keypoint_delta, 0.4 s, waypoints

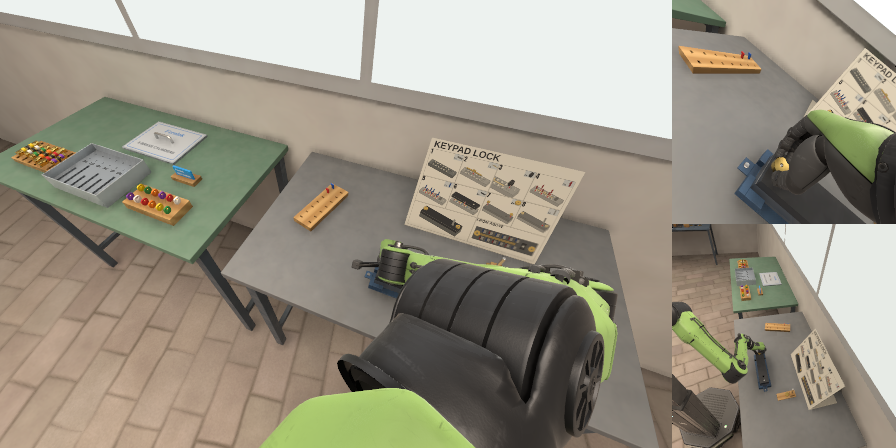R 136 709 408, 0 100 1, 25 -1 97, 17, tips 16 30 124, 24 62 125, 6 61 124, -10 43 56. Base. Head -46 52. Camera 785, 0 78 62, 100 0 0

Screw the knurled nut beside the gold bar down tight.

R502500502491500518505501475t500510498i499496499m500498500r500500500 B500500500
